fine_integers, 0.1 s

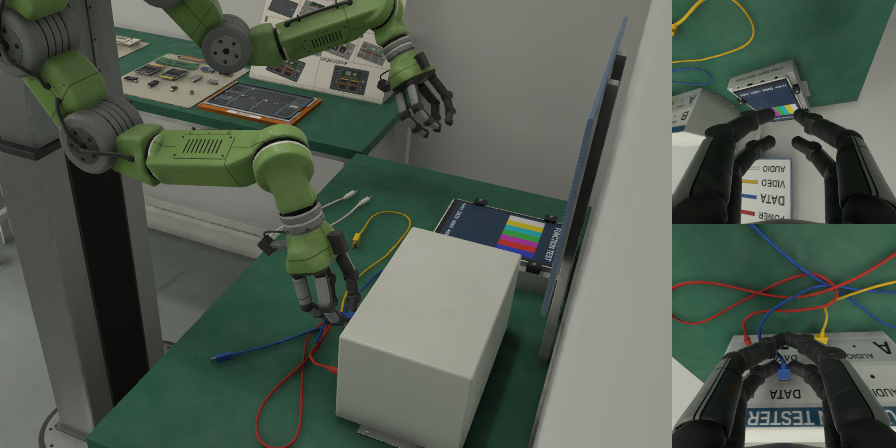R 551 -202 91, 36 -1 -93, 2 100 -1, 0, tips 18 -3 146, 18 5 147, -18 12 145, -18 -13 146. L 539 301 192, 62 -25 -74, 37 93 0, 19, tips 18 17 147, 18 -18 147, -18 -17 147, -18 17 147. Base. Camera 860 -959 769, -32 78 -54, 91 40 3
55127,-20195,9142,199,27685,-152,0,1798,-324,14615,1842,543,14717,-1842,1193,14542,-1842,-1285,14600,53893,30093,19233,4602,23691,-1783,1942,1847,1749,14694,1842,-1793,14663,-1842,-1743,14666,-1842,1745,14666,0,0,0

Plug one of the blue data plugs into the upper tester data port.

56051,-20187,9304,227,27632,-124,0,1814,3019,12106,1842,-4157,10539,-1842,-3249,11102,-1842,3305,11064,53992,30092,19184,4601,23706,-1791,1984,1846,1751,14699,1842,-1817,14671,-1842,-1770,14675,-1842,1773,14675,24,-1,2
